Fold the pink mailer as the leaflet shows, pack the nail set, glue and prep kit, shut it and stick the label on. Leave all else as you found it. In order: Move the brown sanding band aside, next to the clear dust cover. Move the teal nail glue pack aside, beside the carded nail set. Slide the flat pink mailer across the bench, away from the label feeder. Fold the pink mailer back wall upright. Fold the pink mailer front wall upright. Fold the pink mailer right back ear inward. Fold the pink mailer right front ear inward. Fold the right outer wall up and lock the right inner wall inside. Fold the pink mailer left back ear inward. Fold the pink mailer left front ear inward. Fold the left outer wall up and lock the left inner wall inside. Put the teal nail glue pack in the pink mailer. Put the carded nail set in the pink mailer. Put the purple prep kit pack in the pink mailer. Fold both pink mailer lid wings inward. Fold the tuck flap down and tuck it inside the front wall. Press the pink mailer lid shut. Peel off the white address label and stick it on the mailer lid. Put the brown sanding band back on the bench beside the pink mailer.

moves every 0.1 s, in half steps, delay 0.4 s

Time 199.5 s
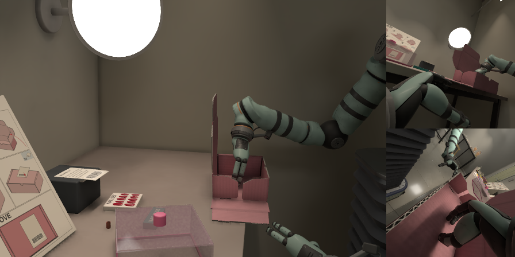C510 R531580507483598508484506401030t512518604i518560605m504561605e607552540 L552592443503520598589543488074t513504605i518418606m503415605e607552353

L494442510503502528500t501487500i500508500m500505500
L495452516506498528500t501486500i500509501
L496464521514490523500t500509499i500494499m500498500
L498472525520480517500i501489499
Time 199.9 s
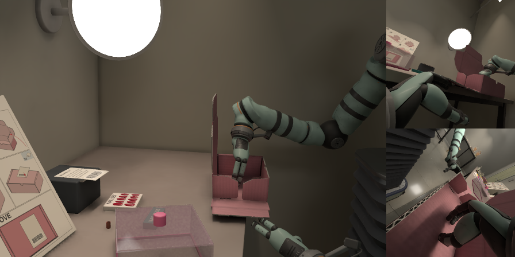C510 R531580507483598508485506401030t512518604i518560605m504561605e607552540 L545586445502521598585551487067t513499606i518421606m503418605e603552354

Ri502519501 L497480527522476514500i501487498
L497482527522476514500t500505499i501491498
L496482528522476514500i501494498
L496482528522476514500
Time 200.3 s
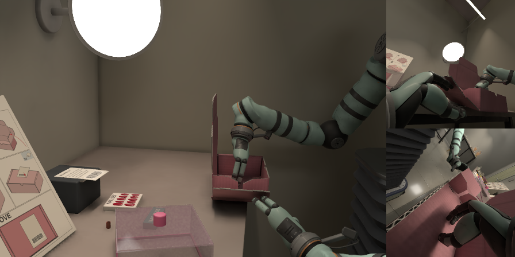C510 R531580507483598508485506401030t512518604i518561605m504561605e607552540 L544577450491511599575566499064t513498606i517423606m503420605e607556360

Ri502518501 L499484528522476514500
L497484527519478515500t500499500i500504501m500503500
L490486522504494517500t500496500i500509501m500505500
Ri502518501 L485486519486512517500i500509501
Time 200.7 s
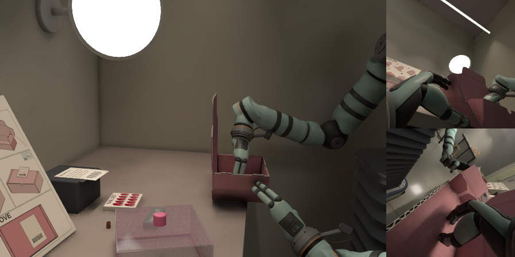C510 R531580507483598508484506401030t512518604i518561605m504561605e607552540 L542573456473492596565572524073t513503605i518414604m503419605e613562374

L483488515479520518500
L482490513478522517500
L482490513476522515500t500492501i500507501m500504500
L483488515476522515500t501484500i500512501m500506500
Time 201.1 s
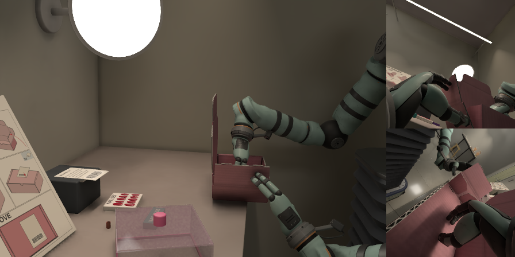C510 R531580507483598508484505401030t512518604i518561605m504561605e607552540 L541570461470485594554578530065t513500605i518420605m503423605e609563382

L485488516478522517500t501482499i500512500m500506499
L485488516477522518500t500506499i500496500m500497500
L483488515477520518500t499512499i500490499
L484488514476520515500t499506499i500496499m500502500
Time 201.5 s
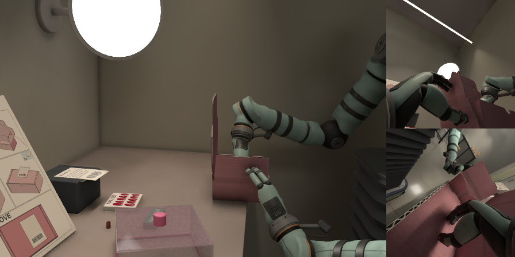C510 R531580507483598508484506401030t512518604i518560605m504561605e607552540 L538569464485497599548587510057t513495605i518425606m503425605e600561377

L485490516471516515500t500503500i500497499m500501500
L485492519469510516500
L485492519469508516500
L486492517467510515500
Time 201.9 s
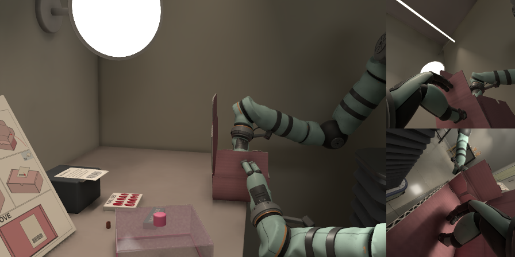C510 R531580507483598508485505401030t512518604i518561605m504561605e607552540 L535567468502517599534593484056t513494605i518425605m503425605e584554373

L488492519467510515500
L487494520469506516500t500499499i500503500m500502500
L490496520471500519500t500499500i500504501m500500501
L494498517473494523500t500491500i500509500m500503500
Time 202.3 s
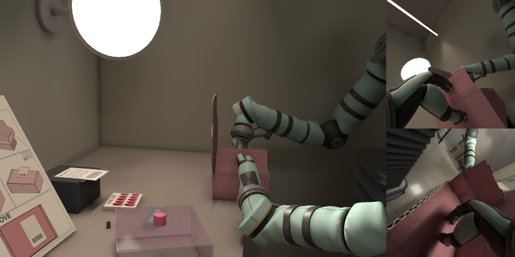C510 R531580507483598508485506401030t512518604i518561605m504561605e607552540 L532566472506541591520589459057t513495605i518424605m503427605e573546369

L496498514477490525500t501483499i500513500m500506500
L497500512478488527500t501483498i500512499
L497502512480488528500t499506500i500498500m500497500
L495502511480488528500t499512500i500494500
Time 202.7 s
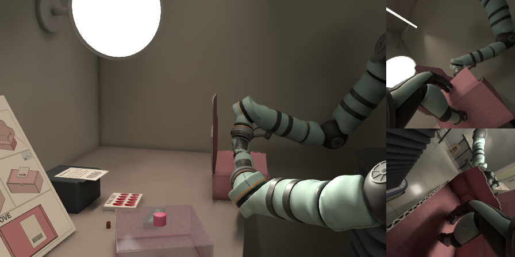C510 R531580507483598508485506401030t512518604i518560605m504561605e607552540 L529566476498560580508580440051t513493605i518428605m504429605e565538368

L494502513478488527500t498513500i500492500
L497504512478488527500t499502500i500498500m500502500
L497504512480488528500t500498500i500501500
L497504512478490527500t500496500i500503500
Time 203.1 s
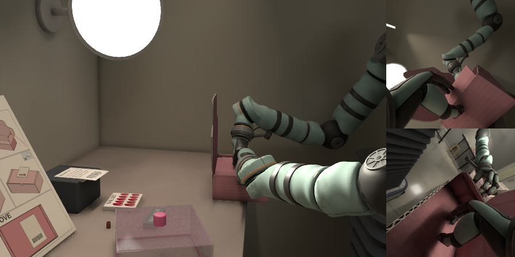C510 R531580507483598508484506401030t512518604i518560605m504561605e607552540 L528567478478569569498570429046t513489605i518431605m504430605e562535366

L495504511471494519500i500503500
L492506509466496512500t500499500i500503500m500502500
L490508508465496511500i500506500m500504500
L491508506463496510500
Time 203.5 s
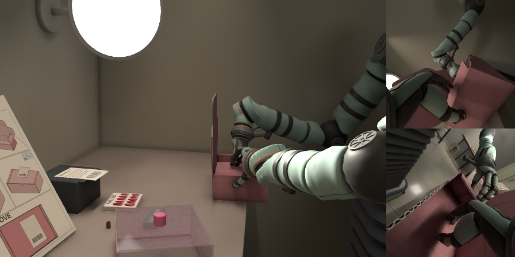C510 R531580507483598508484506401030t512518604i518561606m504561605e607552540 L527568480457572554491556418049t512492604i518428605m504431605e556529369

L493506503465498511500t500496500i500502500m500501500
L493506503464498512500t500492500i500503500
L493508503464498512500e474432571
L494508501468498513500t500493500i500505500m500502500e483444567
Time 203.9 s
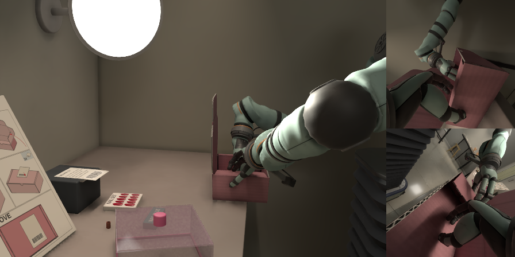C510 R531580507483598508484505401030t512518604i518561606m504561605e607552540 L525570481448579533490532406045t513492604i518432605m504435605e544511378

L496504500480498509500i500506500m500503500
Ri503519500 L497500501m500503500
Lt500494499i500507499m500503500
Ri503518500 Lt500492499m500503500
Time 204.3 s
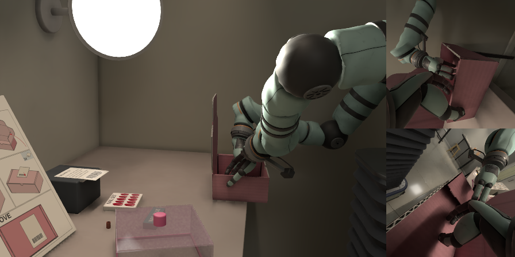C510 R531580507483598508484505401030t512518604i518561606m504561605e607552540 L523572481440579511489506401040t513486605i518433605m504435605e538497392

L500500500498500499500t499491498i500508499m500503499
Ri502518500 L500504500488500504500t499489498i500508499m500503499
L498506499480502509500t499488498i500509499
L496506500476502511500t500488498i500508499m500503500
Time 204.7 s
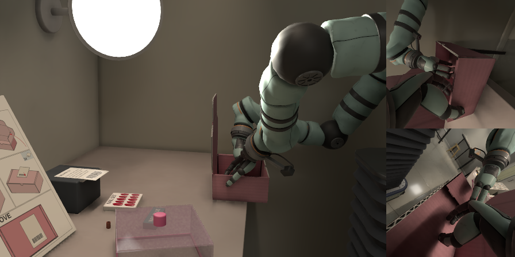C510 R531580507483598508484505401030t512518604i518561605m504561605e607552540 L523572481439579509490503401035t514485605i518435605m504439605e538496394

L496506500475502513500t500487498i500509499
L496506500474502512500t500486497i500509498m500503499
L494508498479500510500t500485496i500509498m500503499
L492508495502500508500t500484496i500509498m500504499
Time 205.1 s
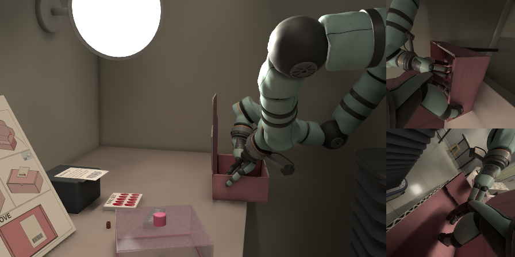C510 R531580507483598508484506401030t512518604i518561605m504561605e607552540 L523573480435576501489492401029t513482604i518439605m504442604e538493398

L489510491526502504500t500484496
Ri502517501 L489512488535502501500t500484496i499507498m500503500
L487512487535500501500t501483495i499509498m500503500e509562434
Ri503516501 L489510491522500502500t502483495i499511497m500503500
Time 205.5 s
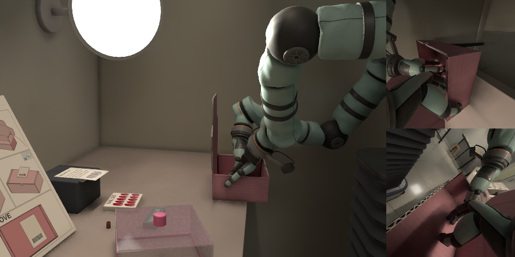C510 R531580507483598508484505401030t512518604i518562605m504561605e607552539 L522574479428569492490478403019t513477603i518445604m504446603e538490406

L492508495t504483495i500512497m500505499
Ri503512500 Li500514496m500506498
Ri503511500 L492504497t505483494
Ri503509500 L492502497t505481493i500514495m500506497
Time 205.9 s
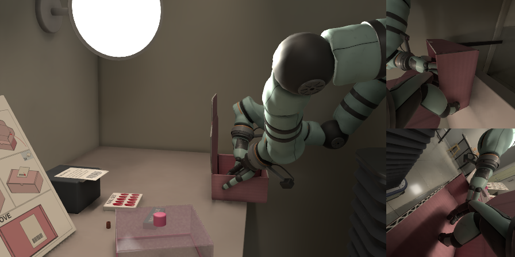C510 R531580507483598508484505401032t512518604i517565606m504561605e607552539 L521575478427568508489500401015t510474603i517444604m504447604e539501393

Ri503508501 L492498497
Ri503507501 L492496497t505478492i499517495m500508497
L494494498t504477491i498517494
Ri502507501 Lt504476490i498518494m501509497
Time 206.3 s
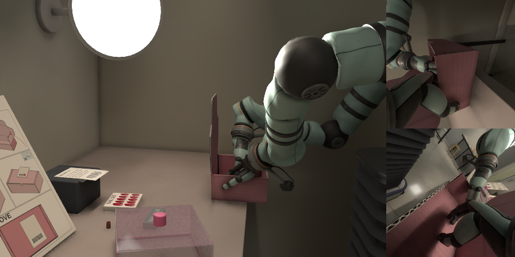C510 R531580507483598508484505401032t512518604i518565605m504561605e607552539 L521575478427568508489500401014t511474603i518445604m503448604e539501393

Ri502506501 L496496500t504475489i499520492m501510496
Ri502505501 L496496500t503474488
Ri502504501 Lt503473487i499520492m500511495
Lt503472487
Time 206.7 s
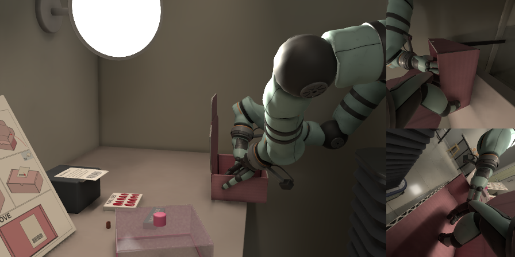C510 R531580506483598508484505401032t512518604i518565605m504561605e607552539 L520574478428568508489500401013t513473603i517446605m503448604e539500393

Ri502503501 Lt503471486i499521491m500511495
L496494500
Ri502502501 L496492500t503469485i502521491m501512494
L497492498
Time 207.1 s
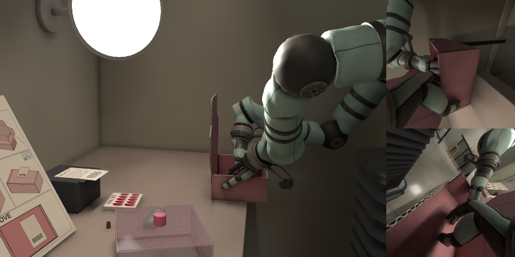C510 R531580506483598507484505401032t512518604i518564606m504561605e607552539 L520574478427568508489500401012t514473603i515447604m504449604e539500393

Ri501501501 L498490499t501468483i500522490m500513494
hold
Ri501501501 Lt501467482i502523489m500514493
Ri501500501 Lt500466481
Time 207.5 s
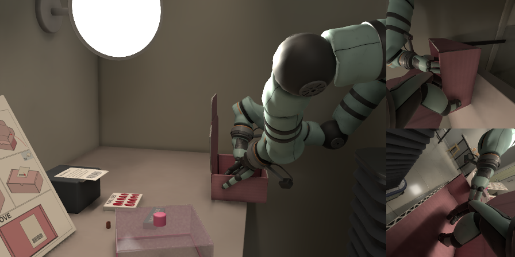C510 R531580506483598507484505401031t512518604i518563606m504561605e607552539 L520574478428568508489500401011t515472604i514448604m504449604e539499392

hold
Ri501500501 L498498499t498469484i499520491m502511494
Ri501499500 L498508499t496476489i500516494m502509495
L500520500503500499500t494483493i498511496m502506497
L501532498t492486495i496508498m502504498
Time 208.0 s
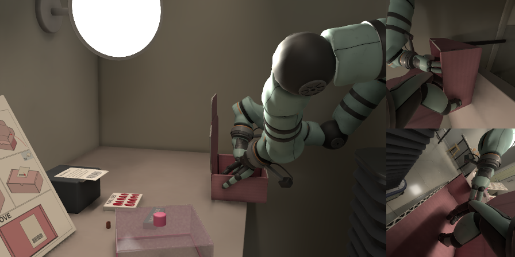C510 R531580506483598507484505401031t512518604i518563606m504561605e608552539 L520573478427568508489500401010t516472604i517448604m501451604e539499392

Ri502498500 L498536496t499487496i498507498m501501500
L495536497499500497500t503489497i500506498m501502500
L495532497t505490498i500507498m501503500
Ri502497500 L495530497t505491498
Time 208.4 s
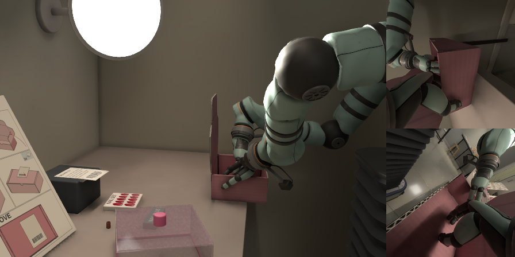C510 R531580506483598508484505401031t512518604i517562606m504561605e607552539 L520575478427567510489502401013t511474604i518447605m503450603e540502392

L496528495i500508498m500504499e503512507
Lt504491498m500504499
Ri502496500 Li501507499
hold
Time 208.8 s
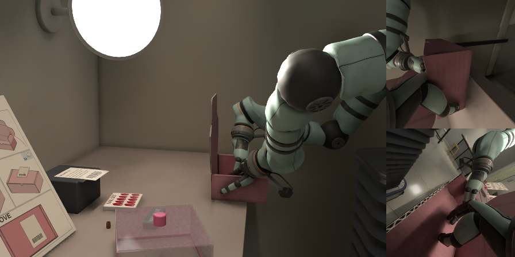C510 R531580506483598508484505401031t512518604i518562605m504561605e607552539 L520579479427567510488503401018t509476604i517444605m503446605e540506392

hold
Ri502495500
Lt505492498
hold
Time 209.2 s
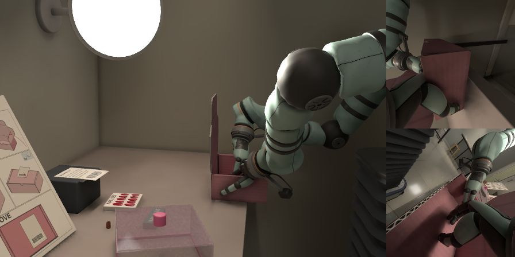C510 R531580506483598508484505401031t512518604i518562605m504561605e607552539 L520579479428569510489502401019t509476604i517443606m503446605e540505393

Ri502494500
L494518494
L494510494
Ri502493500 L493500493496500502500
L493492493496502502500
Ri501493500 L494488494
L494490494t500493499
hold
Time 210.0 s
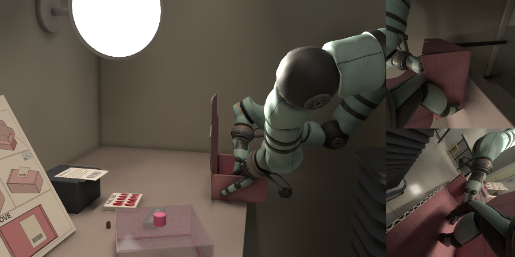C510 R531580506483598507484505401031t512518604i518562606m504561605e607553539 L520579478428569509488501401019t511475604i518442606m503445605e540504393

L498494496
Lt497496498
Ri500493499
Lt498486495i499516495m501509496
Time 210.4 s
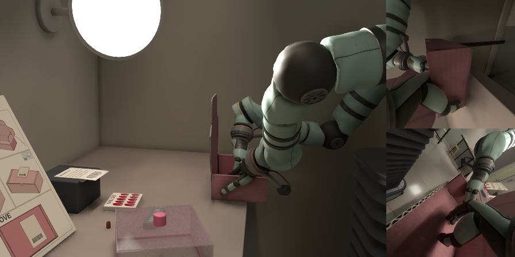C510 R530580506483598507484504401030t512518604i518561606m504561605e607553539 L520577478428569510487500401017t514473604i518442606m503445606e539502392

L499492497t501474488i498525490m501514494
L499490497t504466481i498530486m501517492
Ri501493498 L498488499
L502486501t503471483i501520490m500513494
Ri500495499 L503482502t502471483
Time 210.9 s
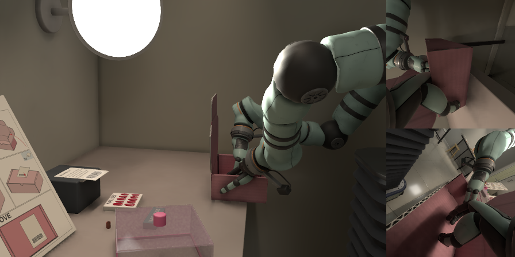C510 R531580506483598507484505401030t512518604i518561606m504561605e608553539 L519577478428568509487500401015t512472603i518443606m504446605e539502392

L501480503t501471483
Ri500496500 L499480502
L500480500
Ri501497501 L500480500
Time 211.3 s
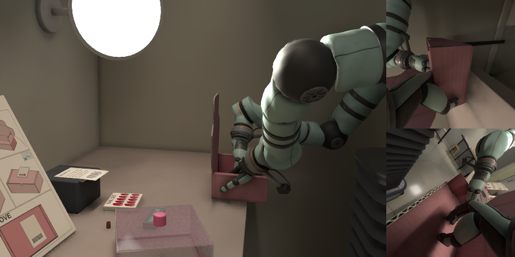C510 R530580505483598507484505401029t512518604i518559605m504561605e608553539 L519576477428569509488500401003t514467602i517451604m505451604e539501392

Ri501498501 L499482502
Rm500500501 L499484502t504471481i499522489m498512494
Ri501499501
Ri502499502
